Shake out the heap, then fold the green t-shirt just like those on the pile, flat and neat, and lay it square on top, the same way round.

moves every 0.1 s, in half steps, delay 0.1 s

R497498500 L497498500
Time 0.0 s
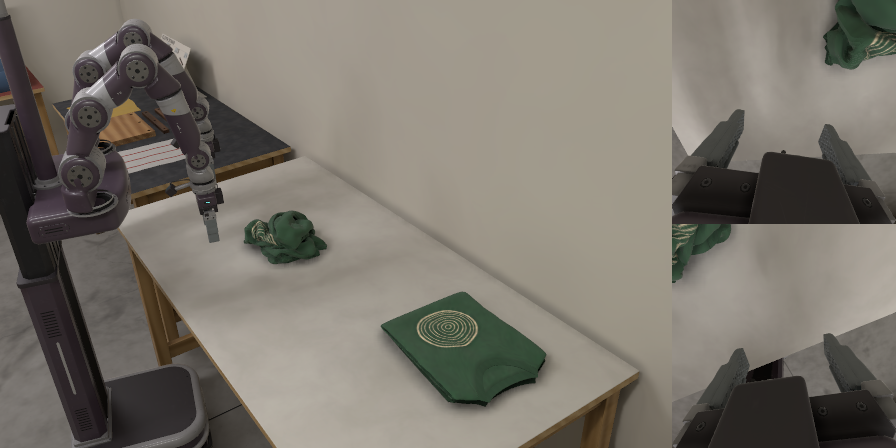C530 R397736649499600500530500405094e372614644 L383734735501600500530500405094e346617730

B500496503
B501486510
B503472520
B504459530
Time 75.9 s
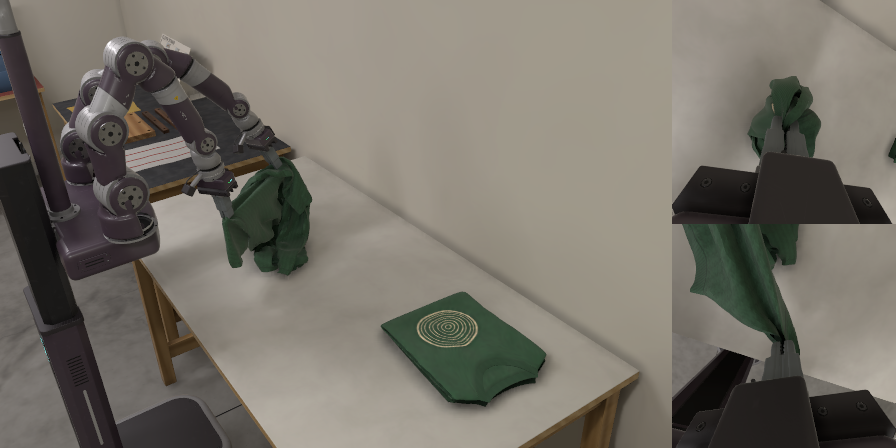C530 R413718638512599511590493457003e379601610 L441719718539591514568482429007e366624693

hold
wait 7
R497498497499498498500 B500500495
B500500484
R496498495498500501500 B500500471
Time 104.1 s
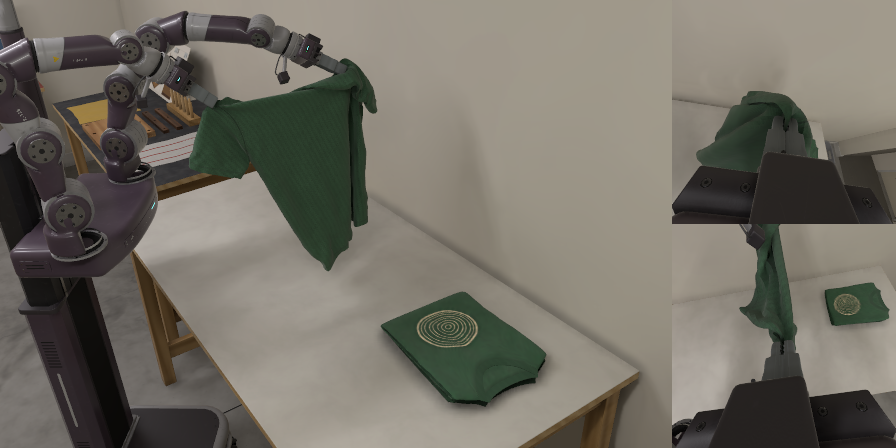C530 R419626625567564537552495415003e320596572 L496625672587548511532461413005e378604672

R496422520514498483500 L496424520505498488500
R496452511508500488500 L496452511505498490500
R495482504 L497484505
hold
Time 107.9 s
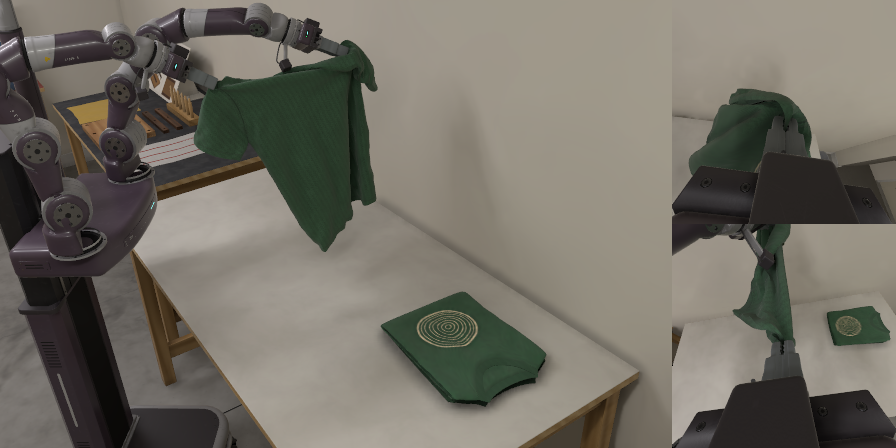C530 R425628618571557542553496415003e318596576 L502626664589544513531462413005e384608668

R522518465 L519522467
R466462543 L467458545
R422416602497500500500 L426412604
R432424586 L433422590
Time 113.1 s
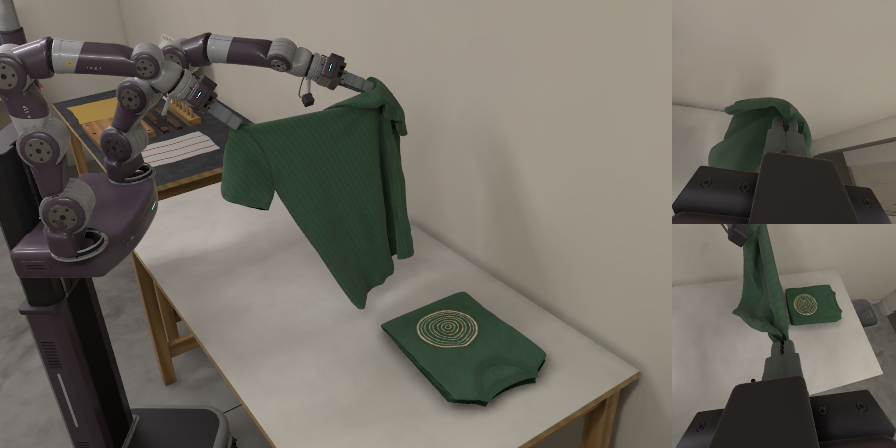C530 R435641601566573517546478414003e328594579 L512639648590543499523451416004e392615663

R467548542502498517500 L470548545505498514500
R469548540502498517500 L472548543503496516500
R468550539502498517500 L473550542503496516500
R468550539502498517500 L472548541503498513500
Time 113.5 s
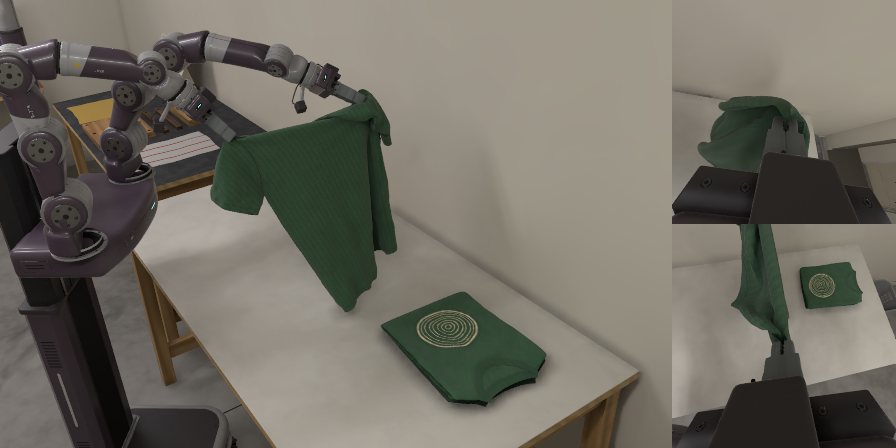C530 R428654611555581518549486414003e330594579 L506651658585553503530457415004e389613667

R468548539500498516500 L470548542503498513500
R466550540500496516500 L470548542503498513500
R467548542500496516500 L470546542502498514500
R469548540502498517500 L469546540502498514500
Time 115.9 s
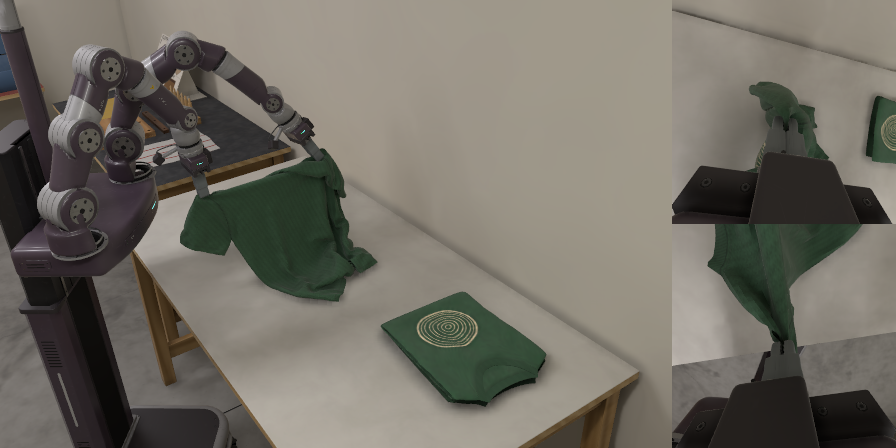C530 R395710656507599508554503416003e360604612 L474708706551585513549483415004e391617686

hold
hold
hold
R499498498
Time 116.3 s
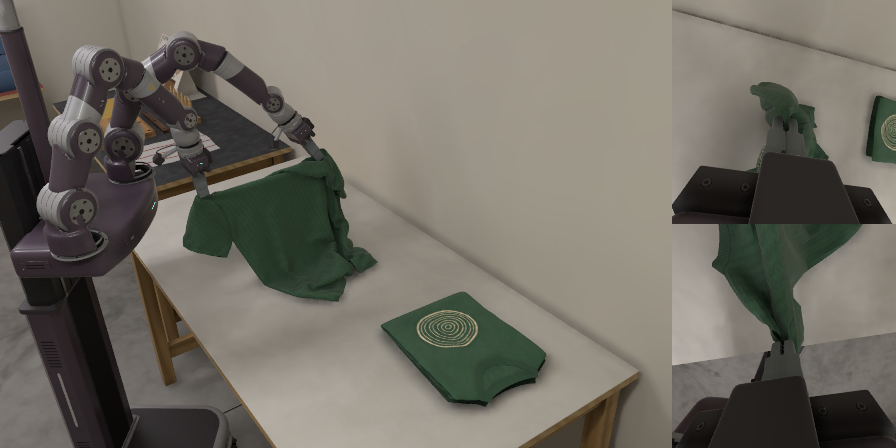C530 R395710656507599508554503416003e360604612 L475708706551585513549483415004e391618686

L499496496
R499498496
hold
hold
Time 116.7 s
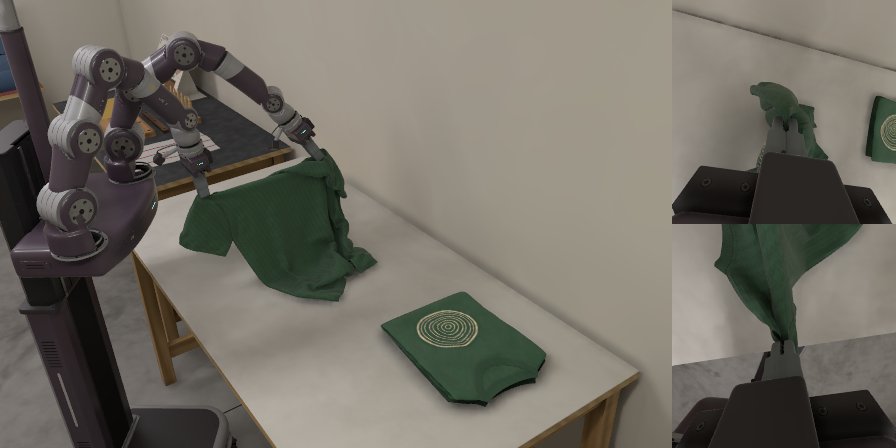C530 R395710656507599508554503416003e360604612 L475708705551585513549483415004e391618686

L497498500
hold
hold
hold
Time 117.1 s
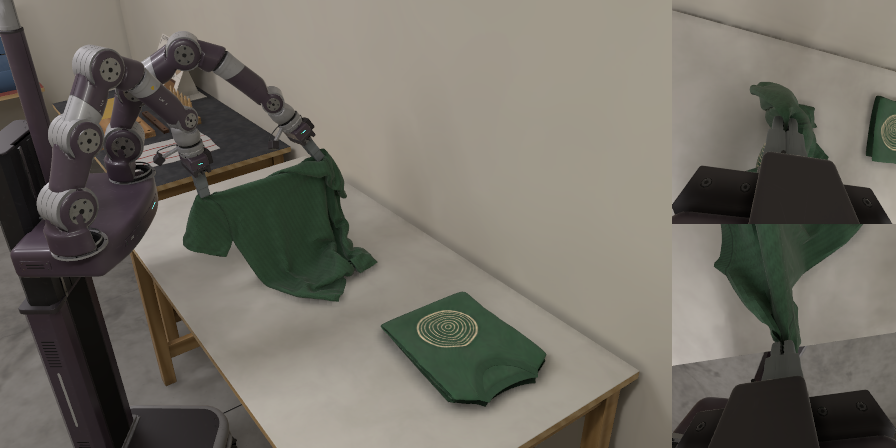C530 R395710656507599508554503416003e360604612 L475708705551585513549483415004e391618686

hold
hold
hold
hold
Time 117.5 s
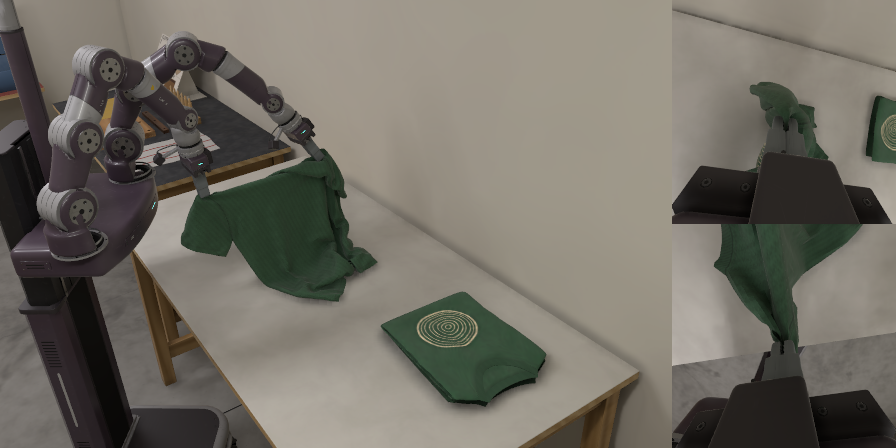C530 R395710656507599508554503416003e360604612 L475708705551585513549483415004e391618686

hold
hold
hold
hold
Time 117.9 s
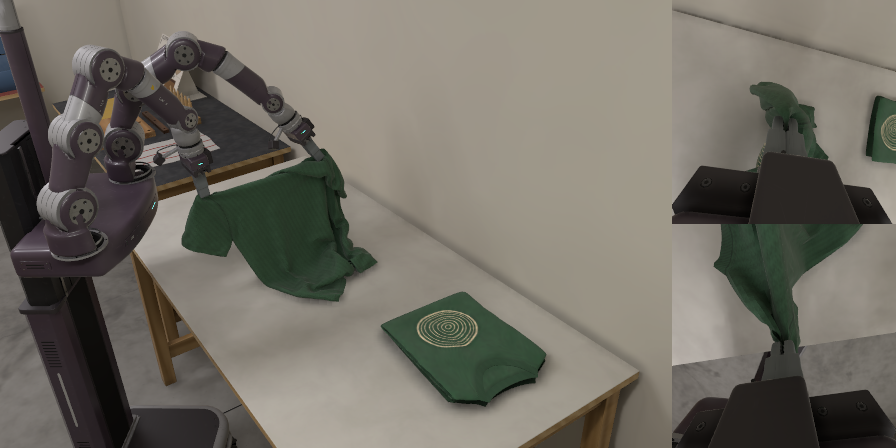C530 R395710656507599508554503416003e360604612 L475708705551585513549483415004e391618686

hold
hold
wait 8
R497498497
R499498496 L499496496 B499501500
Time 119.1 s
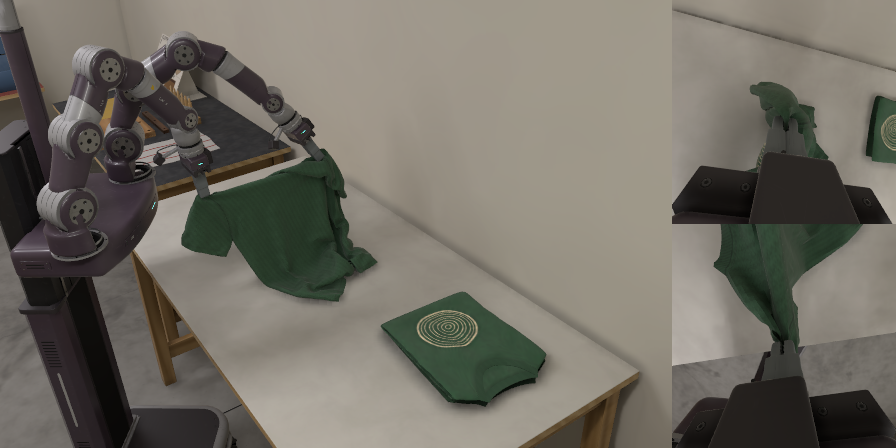C530 R395710656507599508554503416003e360604612 L475708705551585513549483415004e391618686

R499498493 L502496493 B499502500
R501498492 L502496493 B498503500
R502498490 L503498492 B497504500
R504498489 L504498489 B497505500
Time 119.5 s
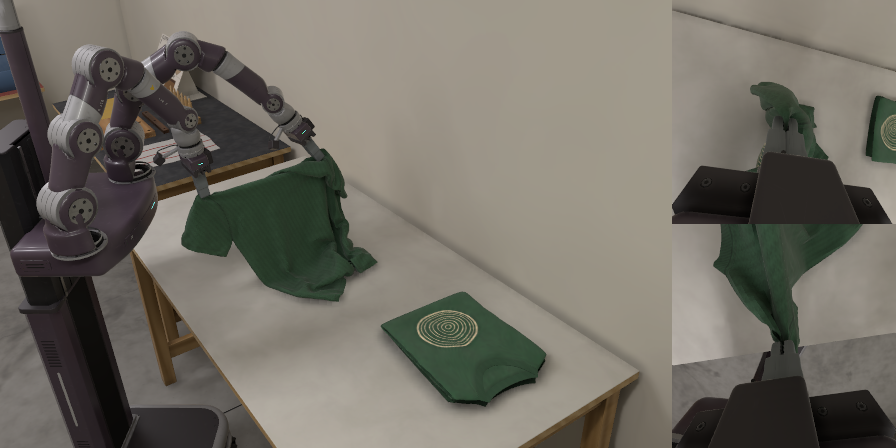C530 R395710656507599508554503416003e360604612 L475708705551585513549483415004e390618686

R505498488 L505496488 B496505500
R507498486 L508498485 B495506500
R505498482 L507498483 B495507500
R505498482 L507496483 B495508500
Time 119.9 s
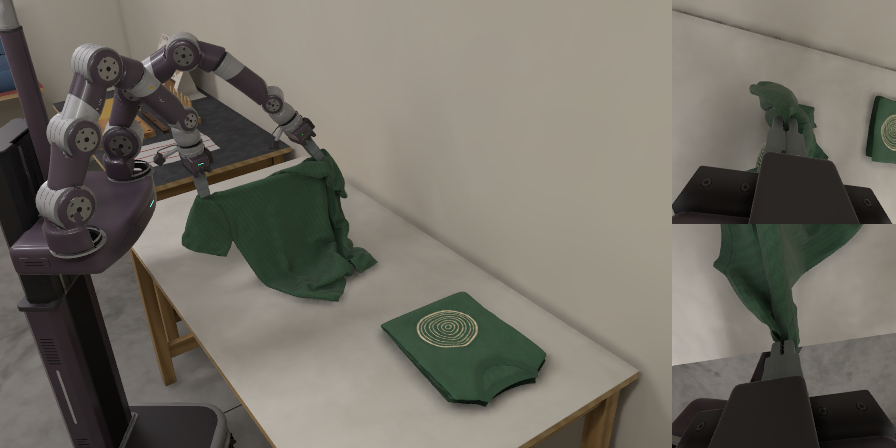C530 R395710656507599508554503416003e359604614 L475708705551585513549483415004e390619688

R508498482 L508498482 B494508500
R510500478 L511498480 B494509500
R510500475 L510496478 B493510500
R511498477 L511496477 B493510500
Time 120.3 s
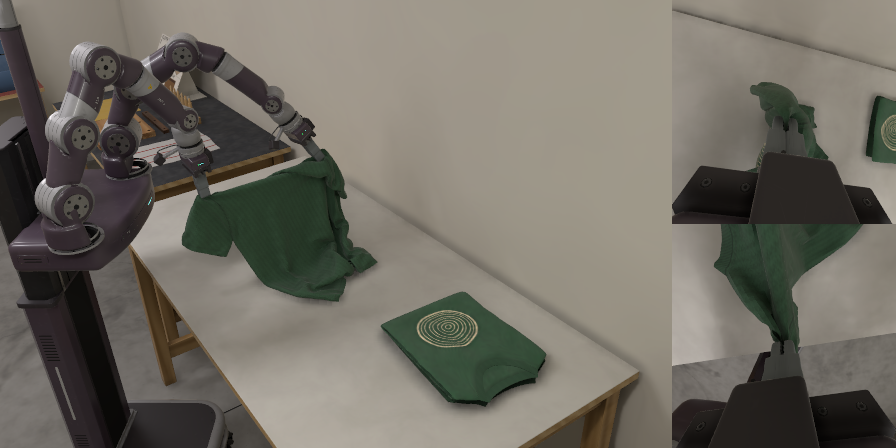C530 R396711656506599508554503416003e357604616 L475708705551585513549484415004e389620690

R511498477 L513496475 B492511500
R512498474 L513496475 B492512500
R513498473 L513498475 B491512500
R515498474 L515496474 B491512500
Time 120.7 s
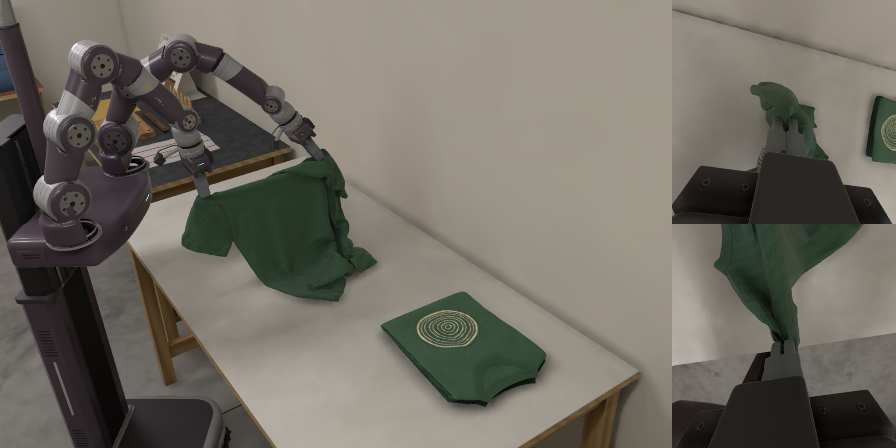C530 R396710656506599508554503416003e355603618 L475708705551585513549483415004e387621693

R513498473 L516498473 B491513500
R513498470 L516498470 B491513500
R516498470 L516498473 B491513499
R516498470 L515496471 B490514499
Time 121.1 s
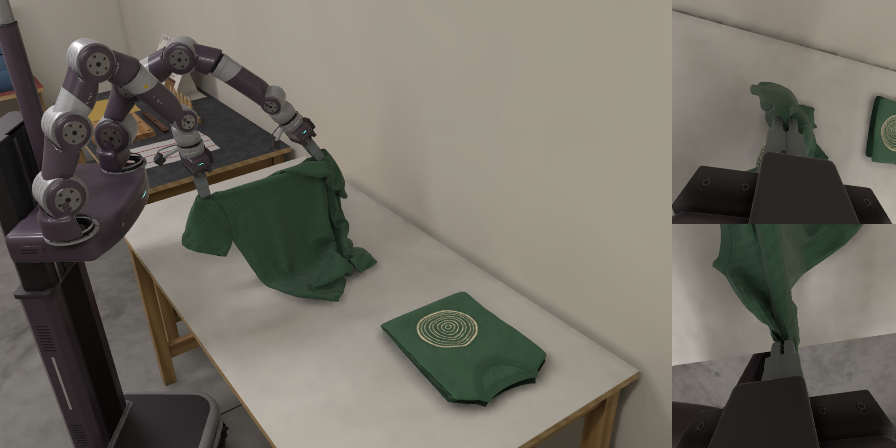C530 R396710656506599508554504416003e353603622 L475708705551585513549483415004e386623696

R516498470 L516496470 B490514500
R515498471 L515498471 B490514500
R513498470 L516498470 B490514500
R515498468 L518496471502500499500 B490514500
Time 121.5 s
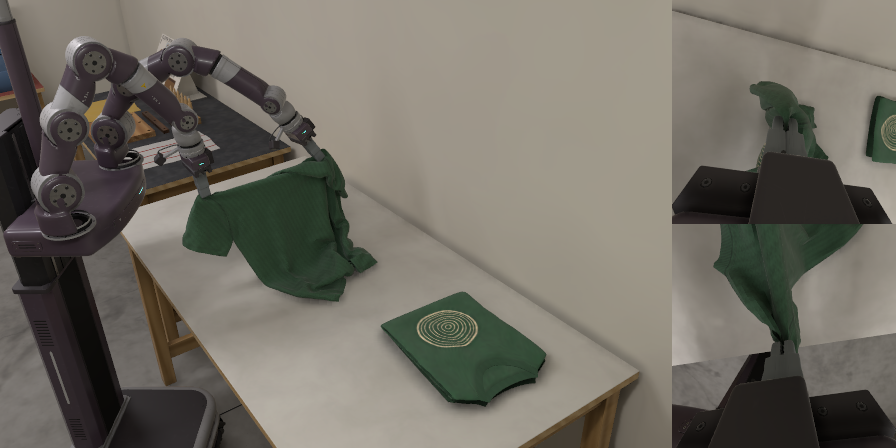C530 R396710656506599508554504416003e351603625 L475708705551585513549483415004e385626699

R516498470499500498500 L518498471 B490514500
R516498470 L516498470 B491514500
R516498470 L516498470 B491513500
R515500471 L518496471 B490513500
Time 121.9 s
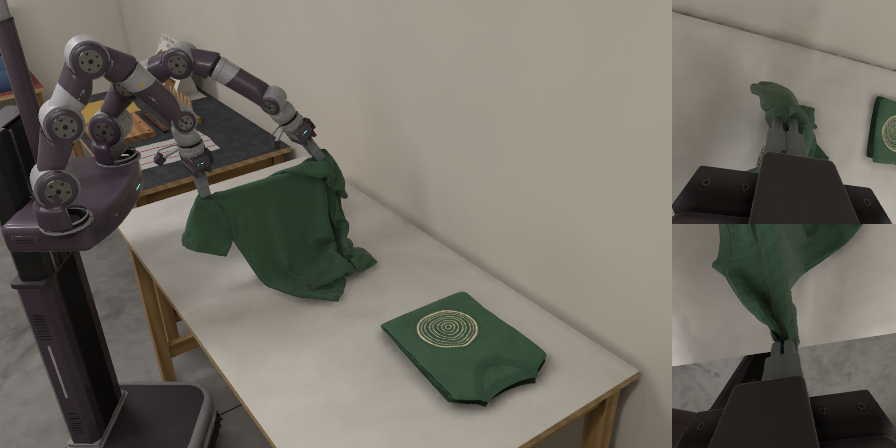C530 R396710656507599508554503416003e349603629 L476708705551585513549484415004e384629702

R515500471 L516498473 B490513500
R513498473 L513498473 B491513500
R512498474 L515496474 B491513500
R515498474 L515498474 B491513500
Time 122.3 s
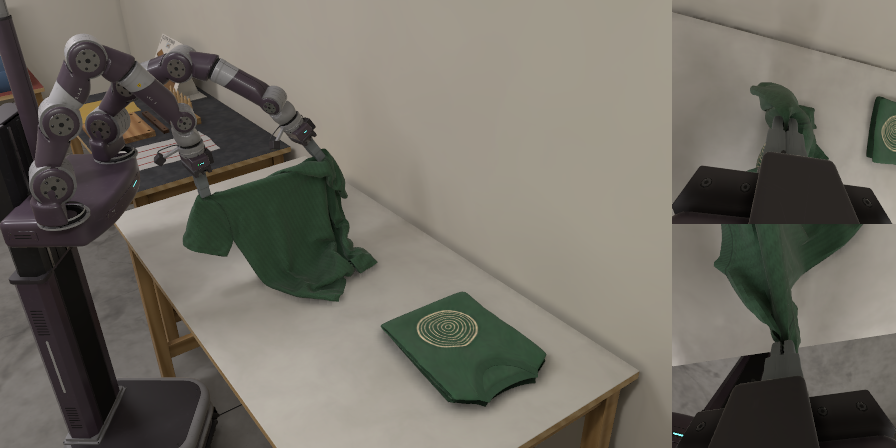C530 R396710656507599508554503416003e347603632 L476708705551585513549484415004e382632705

R513498475 L513498475 B492512500
R511498477 L513496478 B493511500
R511498477 L513498478 B493510500
R511498477 L510498478 B493510500
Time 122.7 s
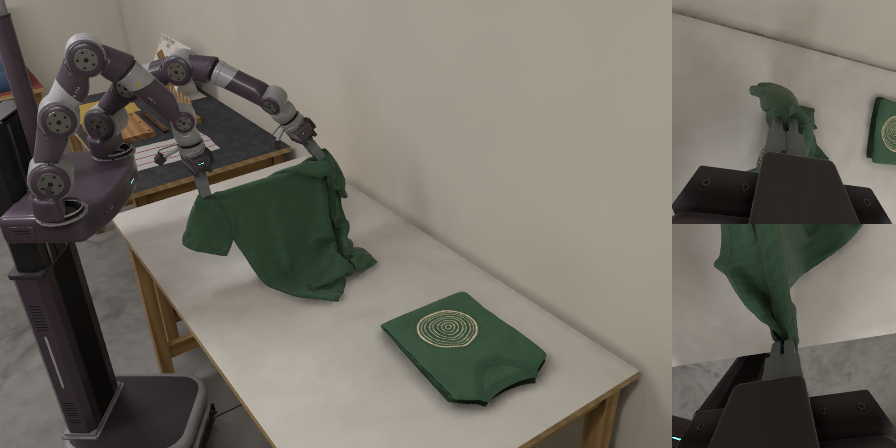C530 R396710656507599508554503416003e345604635 L476708705551585513549484415004e382635707

R510498478 L508496479 B493509500
R508498482 L510496484 B493509500
R507498483 L510498484 B494508500
R505498485 L508498485 B495507500
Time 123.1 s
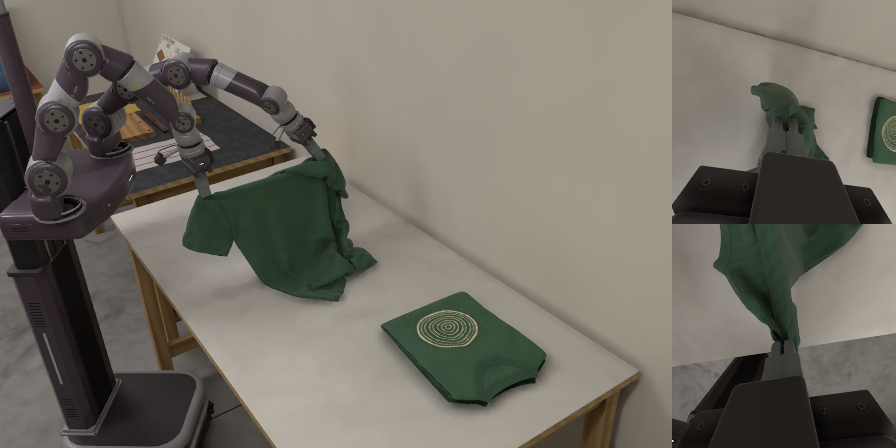C530 R396710656507599508554503416003e344604638 L476708705551585513549484415004e381638709

R507498486 L507498486 B496506500
R507500486 L507498486 B496506500
R504500489 L505496490 B496505500
R501498492 L502496493 B497504500
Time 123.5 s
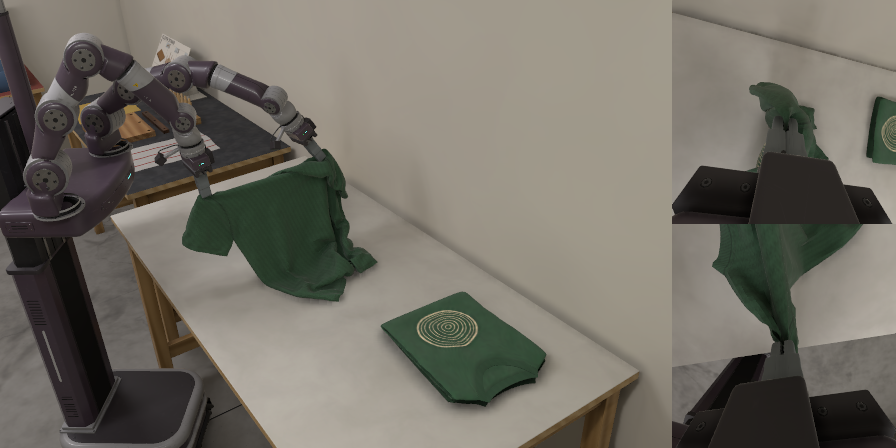C530 R396711656507599508554503416003e343604639 L476708705551585513549484415004e380641711

R499496493 L500498494 B498503500
R500498494 L500498494 B498503500
R500500494 L502498496
hold
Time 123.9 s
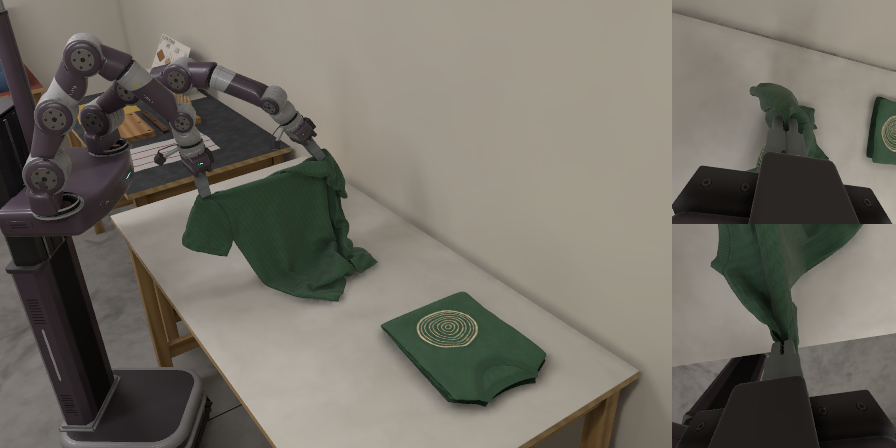C530 R396710656507599508554503416003e343605640 L476708705551585513549484415004e380642711

hold
hold
hold
hold
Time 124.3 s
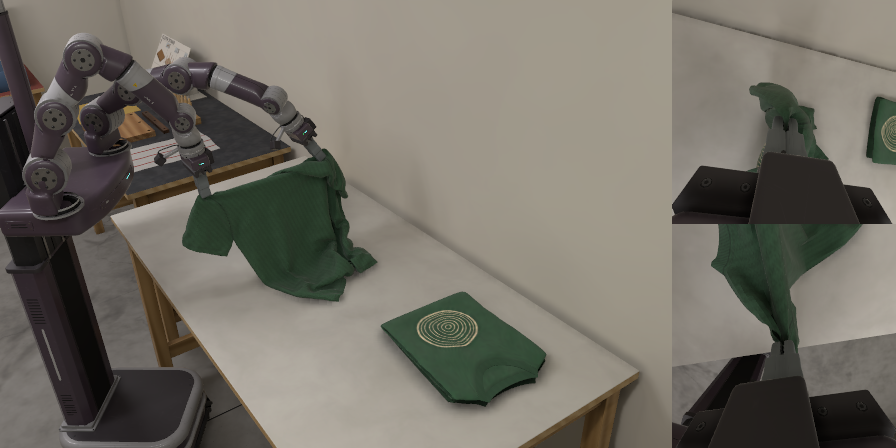C530 R396710656507599508554503416003e343605640 L476708705551585513549484415004e380642711

hold
hold
hold
hold
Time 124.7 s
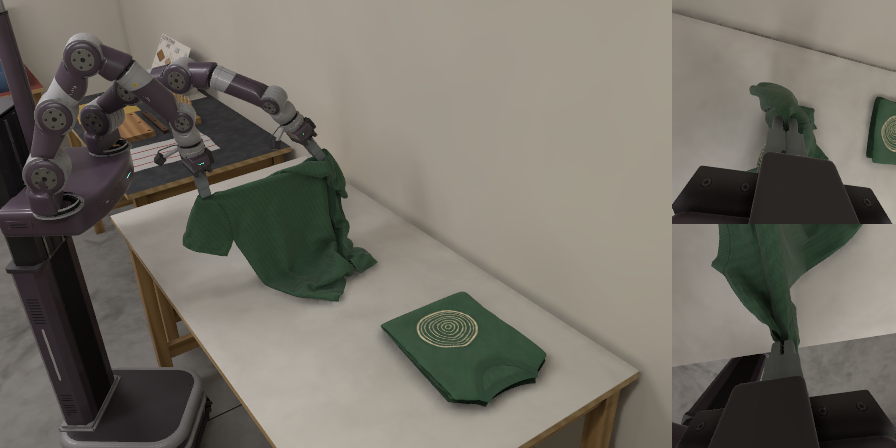C530 R396710656507599508554503416003e343605640 L476708705551585513549484415004e380642711

hold
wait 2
R486516515 L486516515498500501500
R477534531498500501500 L475534530497500503500
R472542538 L472540538497500503500
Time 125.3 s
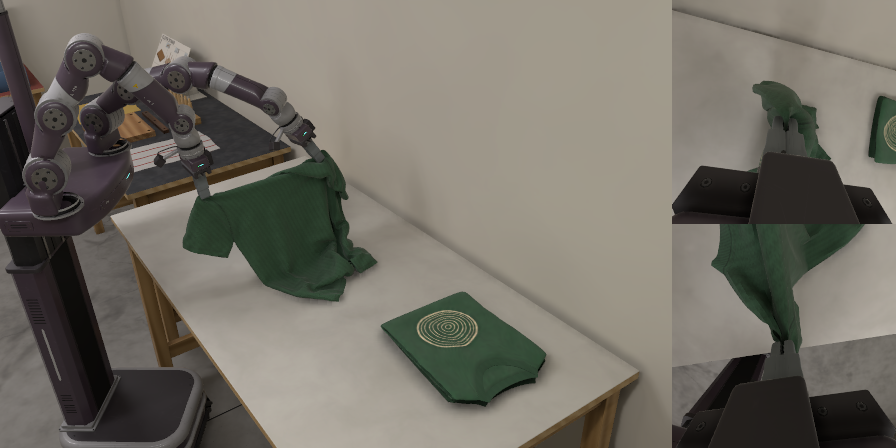C530 R394714659507600507554503416003e344606642 L473712708550586512549483415004e379641713

R472542538497500503500 L470540539497500503500
R471542536 L471542536497500503500
R471542536498500501500 L472540535496502501500
R472540535498500501500 L472540535495502504500
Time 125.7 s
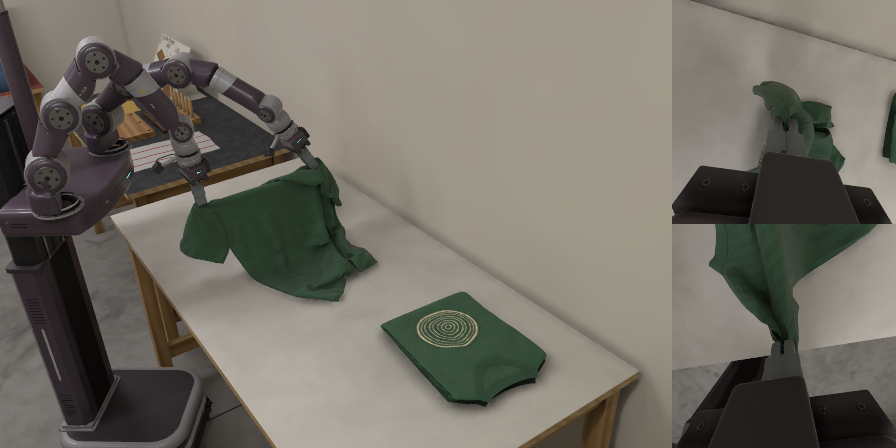C530 R388725668505600505554502416003e347609649 L467723717549587509549481415004e378639718

R471542536498500501500 L472540535495500504500
R472542538498500501500 L471540536497500503500
R472542538498500501500 L471538536497500503500
R472540538498500501500 L472540535497500503500
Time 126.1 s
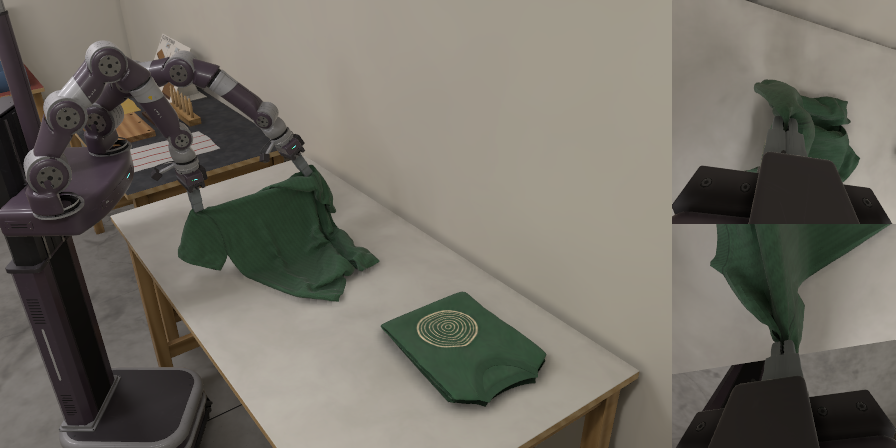C530 R383733675504600503554501416003e350615656 L462731724546588507549481415004e378640723

R472540538498500501500 L472540535497500503500
R471540536498500501500 L471540536495500504500
R469540538498500501500 L472538538497500505500
R470540539498500501500 L473538536
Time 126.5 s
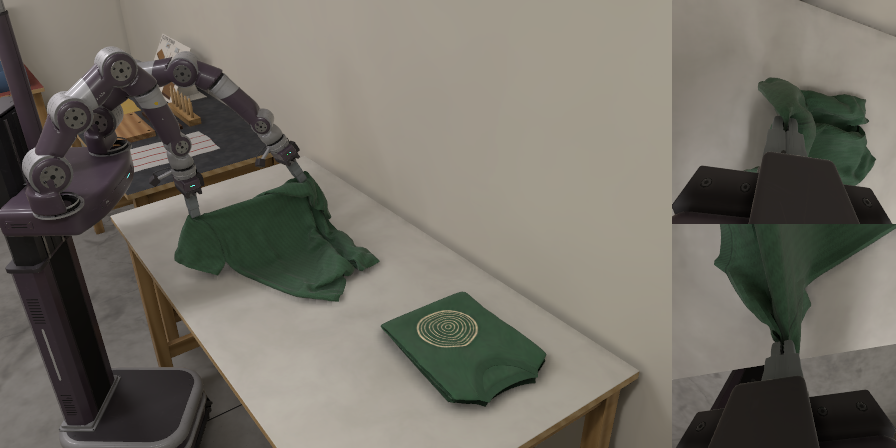C530 R377743684503600501554499416003e351621665 L456741734543590504549480415004e379643728

R472540538 L473538536503500503500
R472540538501500502500 L472540538
R472540538 L472538538503498503500
R472540538501500502500 L472538538504498505500
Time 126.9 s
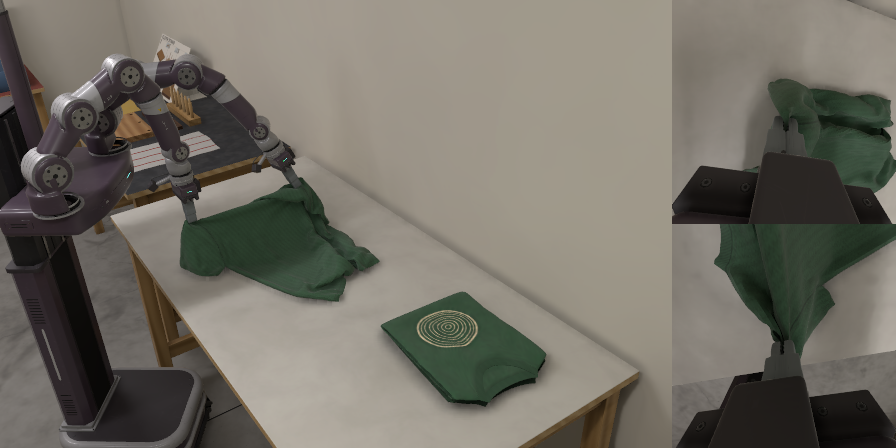C530 R372751692503600501554499416003e352628674 L451749741542591505550482415004e379646733

R472540538 L472538538
R470540539500500503500 L472538541503500503500
R470540539 L473536539503498503500
R470540539 L473536539505498503500
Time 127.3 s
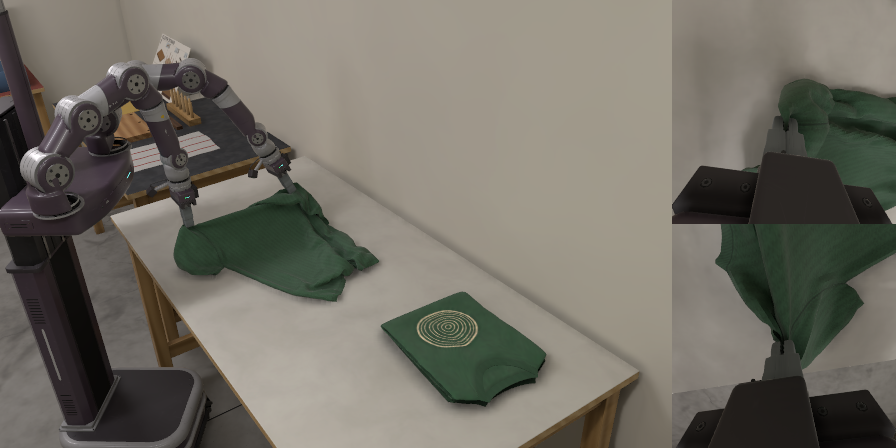C530 R366760700501600500554499416003e350636683 L446758750539592507551485415004e380651738

R470538539501500502500 L473536539505500503500
R472538538 L470536539503500503500
R472538538 L470536539503498503500
R470538539 L472536541504498505500
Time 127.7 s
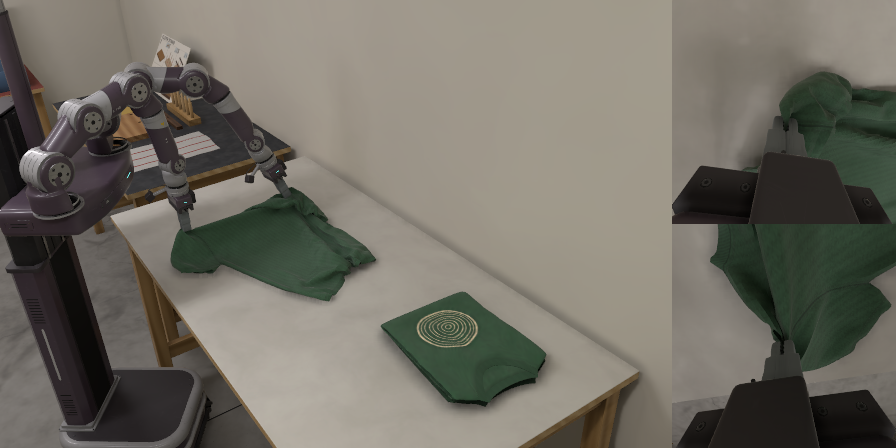C530 R361769709500600500554500416003e347645690 L440767759536593509552488415004e380657743

R470536539 L473536542504500505500
R472536541 L472534541504500505500
R473532536 L473530539504498505500
R482520521 L481518524
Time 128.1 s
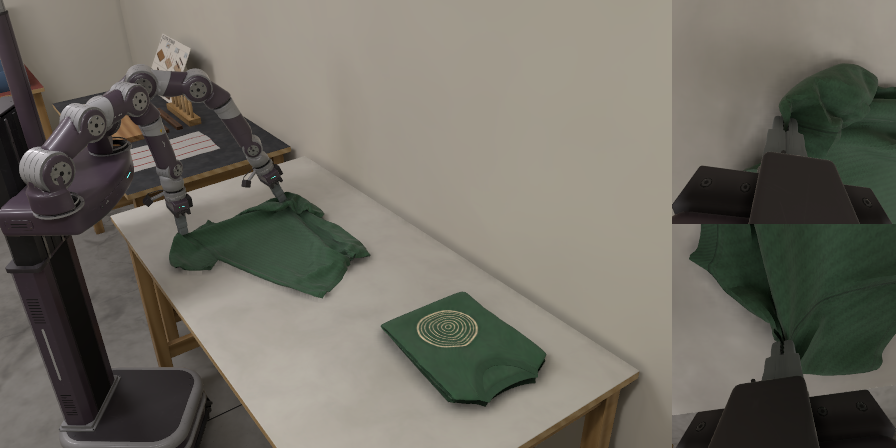C530 R355777718500600500554500416003e343654697 L434776769532594512553493415004e380663749

R492506507501500502500 L494504508501500502500
hold
hold
hold
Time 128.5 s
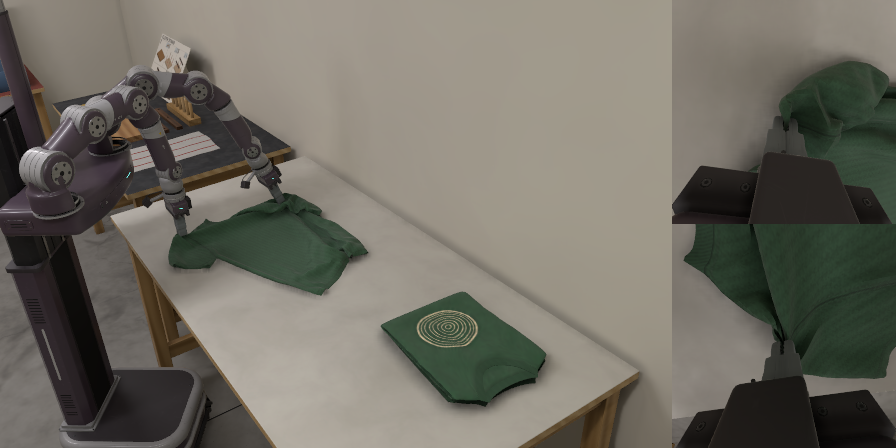C530 R355778719500600500554500416003e342655697 L434776769532594512553493415004e380664749

R497498500
L497496500
R496498498
hold
